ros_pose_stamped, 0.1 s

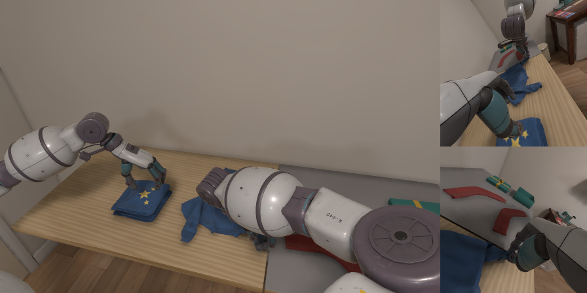R 712 -178 57, 0 -3 -100, 11 -99 2, 0, tips 22 55 150, 31 70 155, 5 64 152. L 704 228 163, 0 0 -100, -43 90 0, 60, tips 22 -18 153, 30 -98 154, 6 -98 155. Camera 226 -302 752, 75 37 -56, 42 -91 -4
right_pose: {position: {x: 0.7125, y: -0.1782, z: 0.0574}, orientation: {x: 0.998, y: 0.056, z: -0.001, w: 0.012}}
right_gripper: {position: 0.0000}
right_thumb: {thumb_x: 0.0224, thumb_y: 0.0553, thumb_z: 0.1503}
right_index: {index_x: 0.0309, index_y: 0.0700, index_z: 0.1547}
right_middle: {middle_x: 0.0055, middle_y: 0.0643, middle_z: 0.1516}
left_pose: {position: {x: 0.7043, y: 0.2284, z: 0.1634}, orientation: {x: 0.220, y: -0.975, z: 0.002, w: 0.000}}
left_gripper: {position: 0.0601}
left_thumb: {thumb_x: 0.0215, thumb_y: -0.0177, thumb_z: 0.1533}
left_index: {index_x: 0.0301, index_y: -0.0984, index_z: 0.1545}
left_middle: {middle_x: 0.0058, middle_y: -0.0981, middle_z: 0.1547}

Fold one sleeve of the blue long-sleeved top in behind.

right_pose: {position: {x: 0.7148, y: -0.2029, z: 0.0679}, orientation: {x: 0.996, y: 0.090, z: 0.001, w: 0.005}}
right_thumb: {thumb_x: 0.0256, thumb_y: 0.0834, thumb_z: 0.1362}
right_index: {index_x: 0.0286, index_y: 0.0455, index_z: 0.1434}
right_middle: {middle_x: 0.0063, middle_y: 0.0576, middle_z: 0.1480}
left_pose: {position: {x: 0.7041, y: 0.2280, z: 0.1636}, orientation: {x: 0.220, y: -0.975, z: 0.001, w: 0.000}}
left_gripper: {position: 0.0604}
left_thumb: {thumb_x: 0.0218, thumb_y: -0.0174, thumb_z: 0.1533}
left_index: {index_x: 0.0301, index_y: -0.0987, index_z: 0.1545}
left_middle: {middle_x: 0.0058, middle_y: -0.0978, middle_z: 0.1546}
